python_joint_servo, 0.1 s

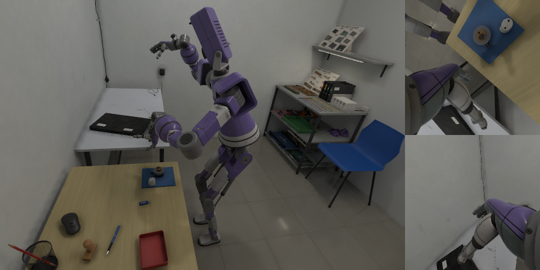R joints 21 73 53 133 51 -101 91, 391 -461 555, 74 8 -67, 31 -92 23, 96, tips 15 -12 123, 21 106 124, 4 106 125, -13 107 122. L joints 75 37 -76 113 51 -68 -117, 483 26 154, 79 -35 -50, 57 11 81, 96, tips 15 12 123, 23 -106 124, 6 -106 125, -10 -40 66. Torso joints 473. Base. Camera 432 1118 847, -23 -84 -50, -97 21 10
right.servo_j([0.358, 1.272, 0.929, 2.321, 0.885, -1.769, 1.586])
right.gripper.move(0.096)
right.move_thumb(0.015, -0.012, 0.123)
right.move_index(0.021, 0.106, 0.124)
right.move_middle(0.004, 0.106, 0.125)
right.move_ring(-0.013, 0.107, 0.122)
left.servo_j([1.308, 0.644, -1.330, 1.967, 0.882, -1.181, -2.048])
left.gripper.move(0.096)
left.move_thumb(0.015, 0.012, 0.123)
left.move_index(0.023, -0.106, 0.124)
left.move_middle(0.006, -0.106, 0.125)
left.move_ring(-0.010, -0.040, 0.066)
torso.move(0.473)
base.move(0.000, 0.000, 0.000)

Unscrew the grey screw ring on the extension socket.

right.servo_j([0.359, 1.273, 0.930, 2.320, 0.887, -1.769, 1.585])
left.servo_j([1.350, 0.663, -1.385, 1.971, 1.042, -1.388, -2.088])
left.move_middle(0.005, -0.106, 0.125)
